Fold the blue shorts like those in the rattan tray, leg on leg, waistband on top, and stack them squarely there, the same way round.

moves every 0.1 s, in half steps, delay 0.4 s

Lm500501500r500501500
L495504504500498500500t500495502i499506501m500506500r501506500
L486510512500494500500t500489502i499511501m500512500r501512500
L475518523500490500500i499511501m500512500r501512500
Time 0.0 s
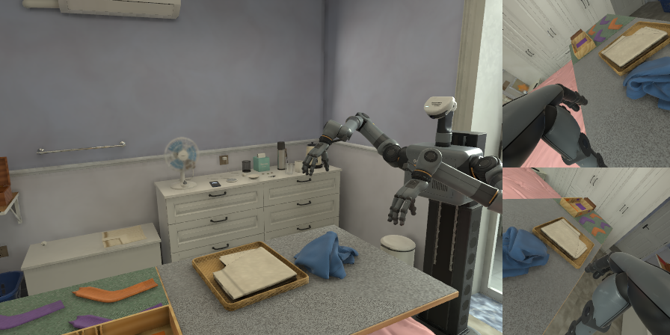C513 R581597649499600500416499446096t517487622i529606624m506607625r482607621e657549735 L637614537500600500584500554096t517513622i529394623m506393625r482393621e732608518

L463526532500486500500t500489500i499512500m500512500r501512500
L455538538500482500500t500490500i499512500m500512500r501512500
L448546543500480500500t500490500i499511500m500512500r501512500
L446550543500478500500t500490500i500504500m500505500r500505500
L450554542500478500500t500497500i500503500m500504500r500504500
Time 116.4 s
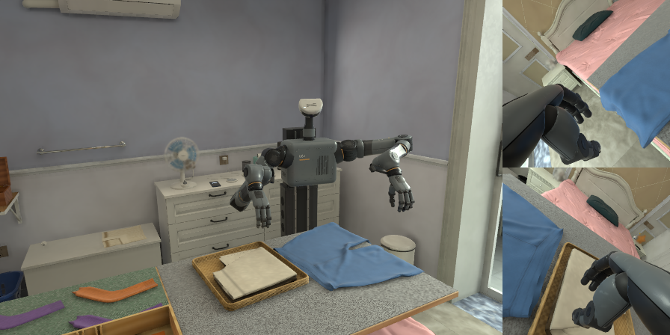C513 R514637587500600500523500403041t516518624i526576625m506576625r485576621e484643677 L662631606500600500476500597041t517482623i526425625m506424625r485424621e707579706

R567502436497496499500 L495516435
R567502436 L496520437500496500500
R565502437499498498500 L499520438500494500500
R566504439499498498500 L499520440497494499500
R564506439 L499522440497496499500
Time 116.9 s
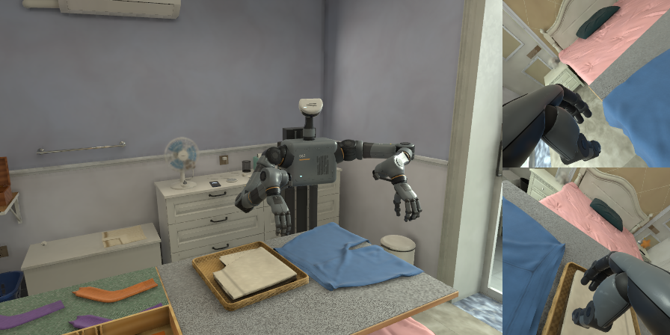C513 R532637569499600501525501403041t516518624i526576625m506576625r485576621e493638659 L660634587500600500471500596041t517482623i526425625m506424625r485424621e702586689

R563512442497498499500 L500528442497496499500
R563522442497496499500 L501532444498496501500e464512459
R563534442 L502536445498496501500
R561542443 L502542445497496499500
R559552444498498501500 L500548448499496498500
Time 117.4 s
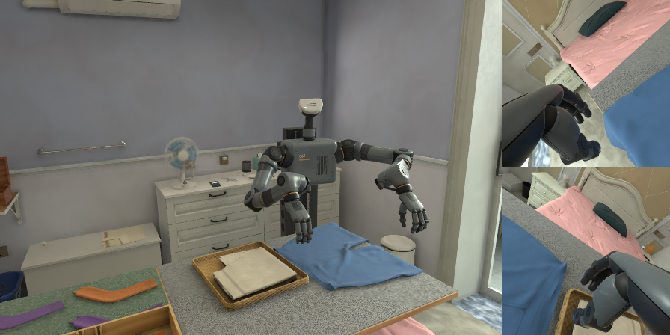C513 R549638552500600501527501404041t516518624i526576625m506576625r485576621e505631645 L660640571500600501467500594041t517482623i526425625m506424625r485424621e693592676

R558558446 L501550450498496501500
R554558452499498498500 L503548455498496501500
R546552460 L504544462
R535540469497498499500 L501532471497496499500
R524526479 L501522482
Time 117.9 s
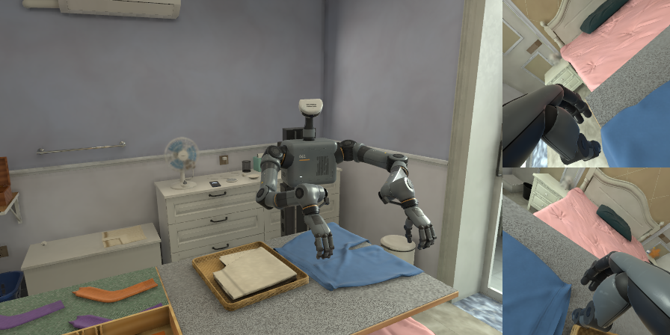C513 R566648536499600501530501404041t516518624i526576625m506576625r485576621e520625636 L660651556500600501463499593041t517482623i526425625m506424625r485424621e681597665

R511514491 L501512491
hold
hold
hold
hold
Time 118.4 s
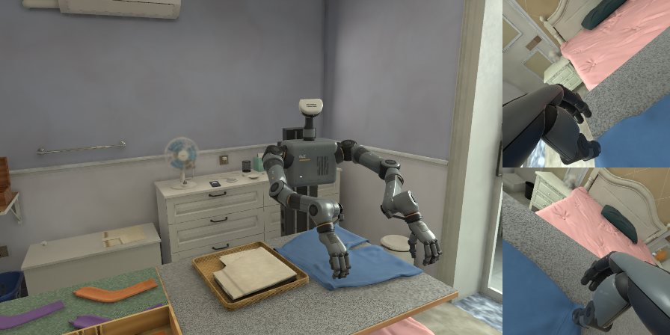C513 R576660526500600501531501405041t516518624i526576625m506576625r485576621e535617632 L660661546500600500461500592041t517482623i526425625m506424625r485424621e670602658

hold
hold
R502500499 L500500500
hold
R500500500
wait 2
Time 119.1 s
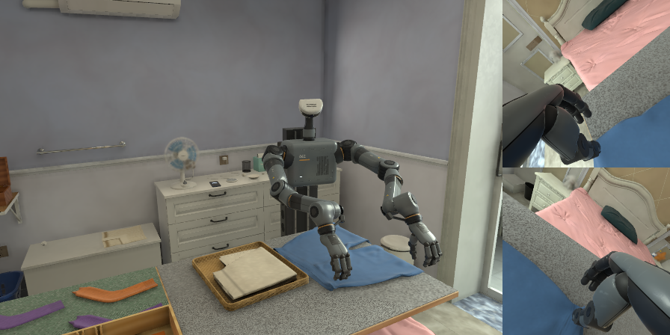C513 R577661526500600500531500405041t516518624i526576625m506576625r485576621e536617632 L660662546500600500461500592041t517482623i526425625m506424625r485424621e669602658

R500502500 L500502500
R500506500 L498506501
R499510498 L498510501
R499512498 L498510501
R500512500 L498510501
R500510500 L498510501
R500512500 L501510502
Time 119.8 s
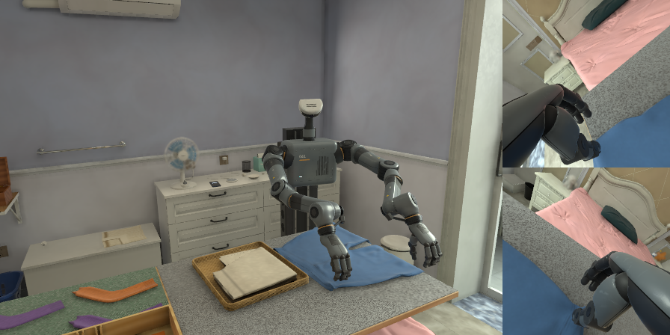C513 R577661526500600500531500405041t516518624i526576625m506576625r485576621e536617632 L660662546500600500460500592041t517482623i526425625m506424625r485424621e669603658

R499510498 L501510502
R499510498 L500510500
R500510500 L500510500
R500512500 L500510500
R498512501 L498510501
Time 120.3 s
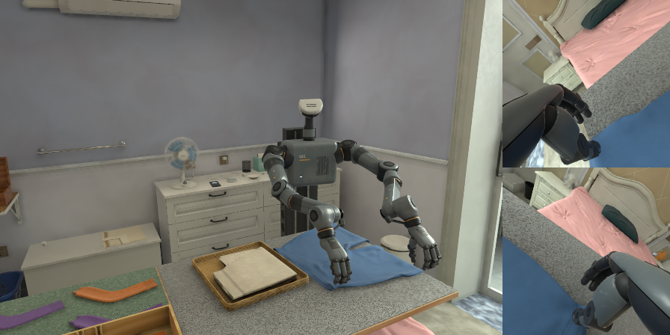C513 R577664525500600500531500405041t516518624i526576625m506576625r485576621e537617632 L660665546500600500461500592041t517482623i526425625m506424625r485424621e668604658

R500510500 L498510501
R500512500 L501510502
R500510500 L500510500
R500510500 L500510500
R498512501 L500510500
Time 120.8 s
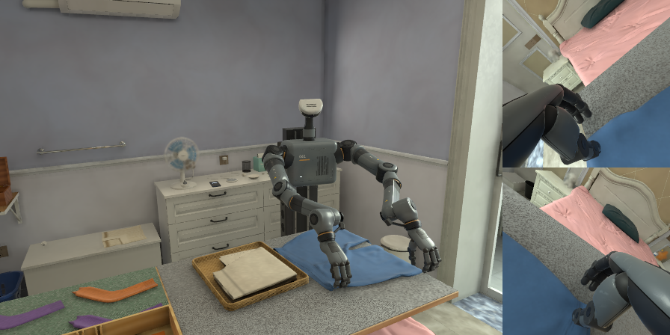C513 R577668525500600500531500405041t516518624i526576625m506576625r485576621e538617632 L660668546500600500460500592041t517482623i526425625m506424625r485424621e667606658

R500510500 L500510500
R500512500 L500510500
R500510500 L500510500
R501512502 L500510500
R501512502 L499510503
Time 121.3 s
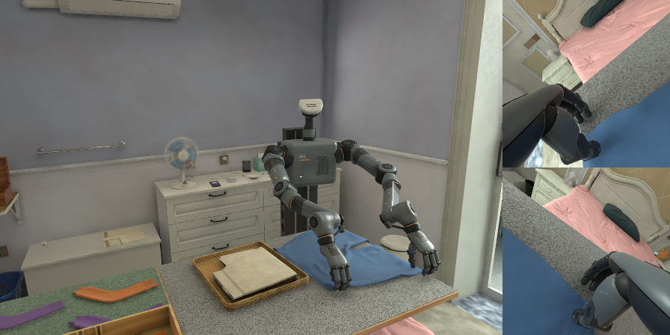C513 R576671525500600500531500405041t516518624i526576625m506576625r485576621e539617632 L660671546500600500461500592041t517482623i526425625m506424625r485424621e666607658

R500496500 L500500500
R499496498t501499500
hold
Lt500501500
hold
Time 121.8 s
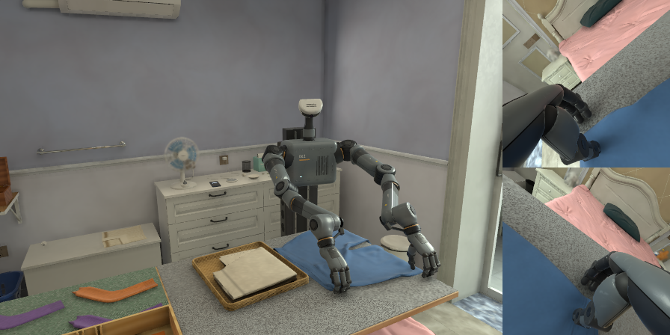C513 R577673525500600500531500405040t516519623i526576625m506576625r485576621e541617632 L660673546500600500461501592041t517481623i526425625m506424625r485424621e665608657

hold
Rt500505500i500495500m500495500r500495500 L498500501t500495500i500505500m500505500r500505500
L498500501
Ri500495500m500495500r500495500 Li500505500m500505500r500505500
Rt500504500i500495500m500495500r500495500 Lt500496500i500505500m500505500r500505500
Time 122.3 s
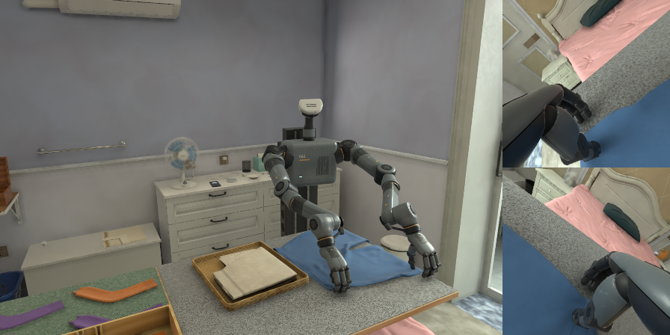C513 R577672525500600500531500405041t517518623i526576625m506576625r485576621e540617632 L660672546500600500460500592041t517482623i526425625m506424625r485424621e665608657

Ri500495500m500495500r500495500 Lt500496500i500505500m500505500r500505500
Rt500504500i500495500m500495500r500495500 Lt500496500i500505500m500505500r500505500
Rt500504500i500495500m500495500r500495500 Lt500495500i500505500m500505500r500505500
Rt500504500i500495500m500495500r500495500 Lt500495500i500505500m500505500r500505500
Rt500504500i499495500m500495500r500495500 Lt500495500i500505500m500505500r500505500
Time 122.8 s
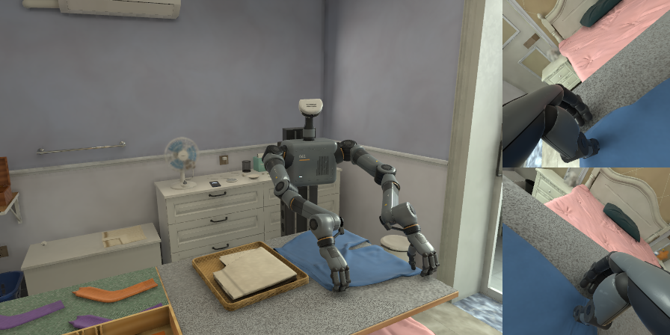C513 R577672525500600500531500405029t517523623i525569625m506569625r485569621e540617632 L660672546500600500461500592030t517478624i525432625m506431625r485431621e665608657

Rt500504500i499495500m500495500r500495500 Lt500495500i500505500m500506500r500505500
R500502500t500505500i499494500m500495500r500495500 Lt500494500i499505500m500506500r500505500
R500506500t500505500i499494500m500495500r500495500 Lt500494500i499505500m500506500r500505500
R500506500t500505500i499494500m500495500r500495500 Lt500493500i499506500m500506500r500505500
R500506500t500506500i499494500m500494500r500495500 Lt500493500i499506500m500506500r500505500
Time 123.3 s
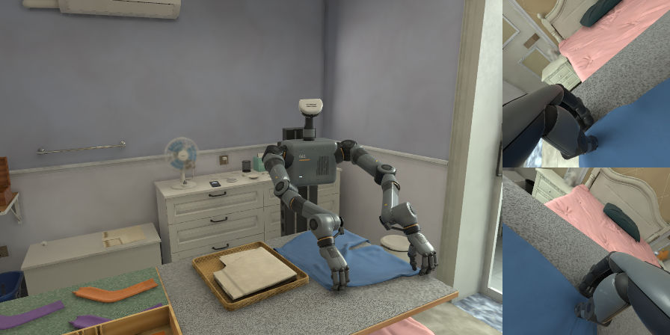C513 R577672525500600500531500405016t517528624i525561625m506561625r486561621e540617632 L660672546500600500461500592017t516473624i525439625m506439625r486439621e665608657

R500508500t500506499i499494499m500494499r500494500 Lt500493499i499506499m500506499r500505500
Rt500507499i499494498m500494499r501494500 L499506498t500492499i499507498m500506499r500505500
Rt500504499i500498499m500498499r501494500 L499508498t501492499r500505500
Rt502516495i499492497m500496498 L500508500t501496499i500502500m500501499
Rt504528488i499484493m500492495 Lt502483494i499509497m500506497
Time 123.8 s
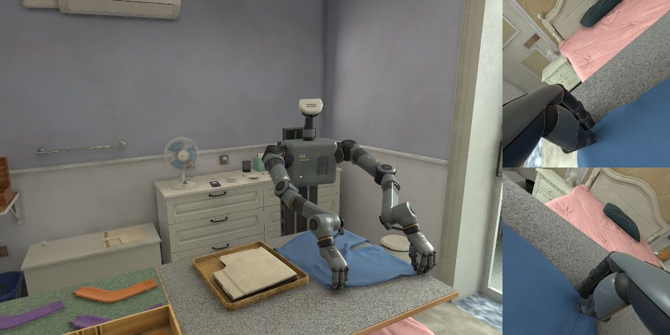C513 R577673525500600500531500405003t517533624i524553625m506554625r487554621e541617632 L660672546500600500461500592002t516466624i524446625m506448625r487446621e665608657

R499510498t505536482i498479490m500489494r500499499 L502510499t504470487i499517493m500510495r500501500
Lt506462481i498522489m500513493
L500508500503500501500t506464482
Rt506534483
L500510500
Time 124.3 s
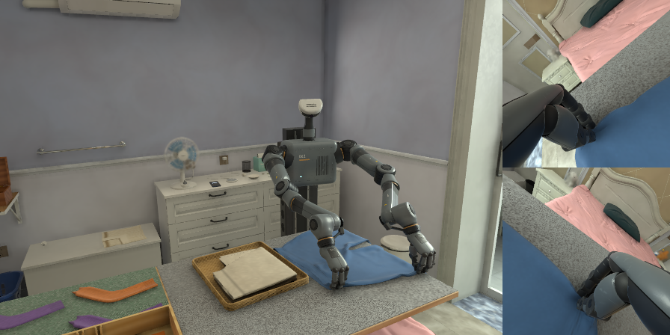C513 R577673525500600500531500405000t516536624i524550625m506551624r487548622e541617632 L660672546500600499461501592000t516463624i524450625m506450625r487452621e665608657

hold
hold
hold
hold
hold
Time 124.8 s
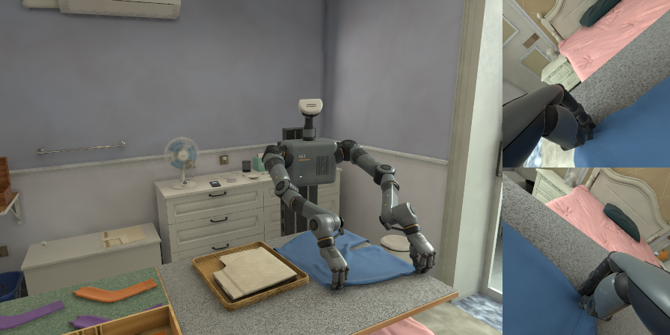C513 R577673525500600500531500405000t515537623i524550625m506553625r487548621e541617632 L660672546500600500461500592000t514459623i524451624m506449626r487452621e664608657

hold
hold
R497510499
hold
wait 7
R497504499 L503502501
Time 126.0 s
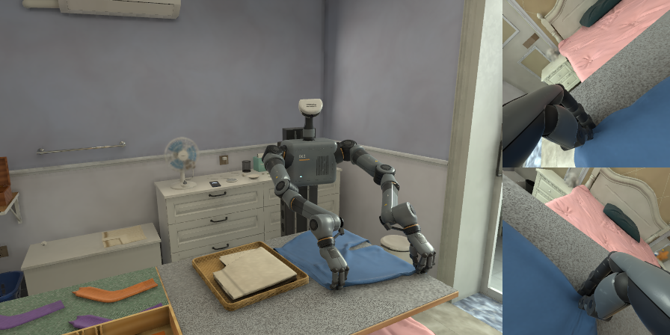C513 R577673525500600500531500405000t515538623i524550625m506553625r487548621e541617632 L660672546500600500461500592000t514459623i524451624m506449626r487452621e664608657

R498498501 L501492502
R498490501500498500500 L499478503
R497480503 L498462505
R493472505500498500500t507533484m500488494 L496450510
R494468507502496499500 L494446511
R494470507i498480490 L494446511
R494470507m500488494 L493448514
R495468509t508533484 L490448517
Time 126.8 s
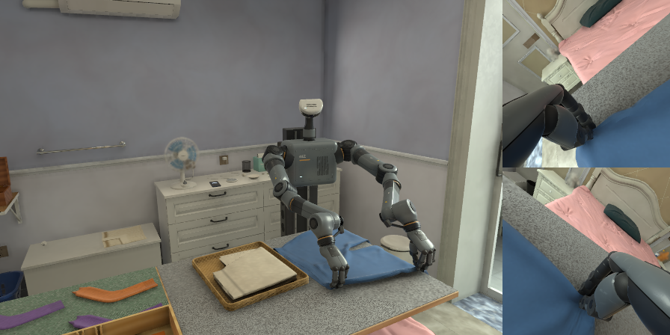C513 R577671525500600500532500405000t514538623i524549624m506553625r487548621e538618633 L659668547500600500461500592000t514459623i524451624m506449626r487452621e668606658

R493466509 L489448520e523474508
R492470512500498500500 L487448522e523472510
R493470514i498478489 L488448524
R491472515 L487452527502500499500
R491472515m500487493 L485454526
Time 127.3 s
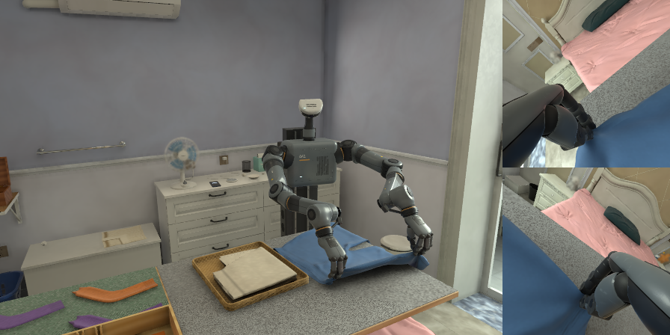C513 R575662527500600500534500406000t514539623i524550625m506552625r487548621e534620633 L657654550500600500460500592000t514459623i524451624m506449626r487452621e675601661

R492474516 L483456528
R490472517 L484456530
R490472517 L482456531
R490472519 L481458534
R489476520 L480460536
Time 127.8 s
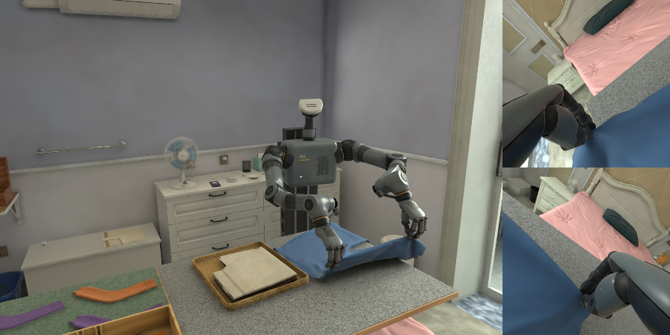C513 R573654531500600500535500406000t514541623i524550625m506551625r487548621e528622634 L653641557500600500460500592000t514459623i524451624m506449626r487452621e681595664

R487478520 L479464539e515476511
R487476522 L479466539e515478511
R487478522e481506506 L477468539
R487480522 L478470541
R487478522 L480470541
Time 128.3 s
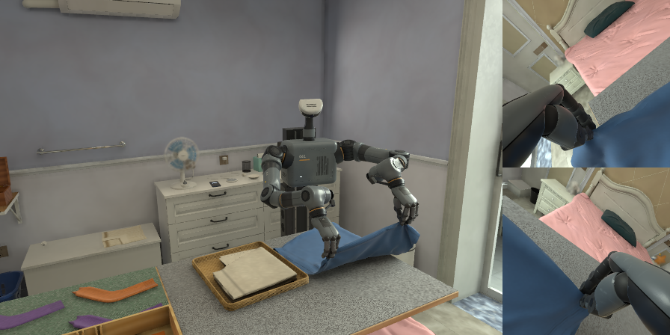C513 R570647536500600500534500406000t514541623i524550625m506551625r487548621e524624635 L649629566500600500461500592000t514459623i524451624m506449626r487452621e685591667

R487486522 L479478539
R490484517 L481478534
R491490515 L485486526
R493492509 L490490517
R498496505 L496494510
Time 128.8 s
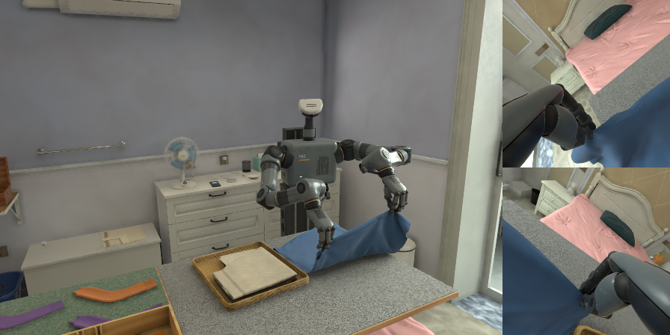C513 R567641542500600500534500406000t514541623i524550625m506551625r487548621e519627637 L643621577500600500460500592000t514459623i524452624m506449626r487452621e689586671

hold
hold
hold
hold
hold
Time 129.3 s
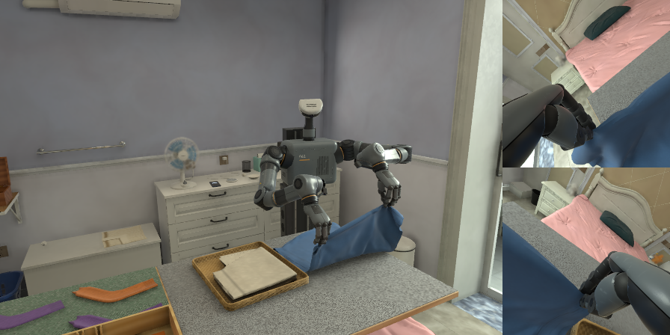C513 R565639545500600500534500406000t514541623i524550625m506551625r487548621e516628639 L639618583500600500460500592000t514459623i524452624m506449626r487452621e691585672

hold
B497500499
B487500496
B472500490
B458501483
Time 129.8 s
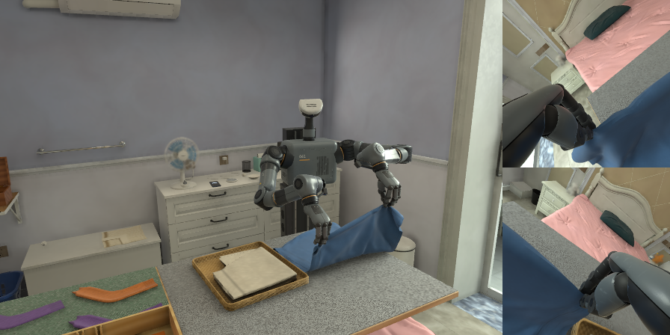C513 R565639545500600500534500406000t514541623i524550625m506551625r487548621e516628639 L639618583500600500460500592000t514459623i524452624m506449626r487452621e691585672

B449501478
R491490515 L492490516 B446502478
B449502481
L503502497 B458501484
B472501492
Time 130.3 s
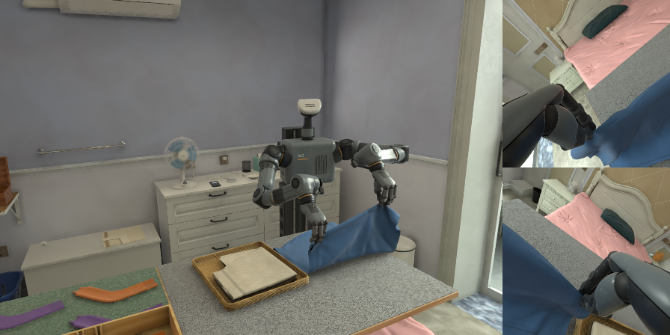C513 R561640554500600501533501406000t514541623i524550625m506551625r487548621e513628650 L635619590500600501462499592000t514459623i524452624m506449626r487452621e687585681

B488501496
hold
R500502496
hold
hold
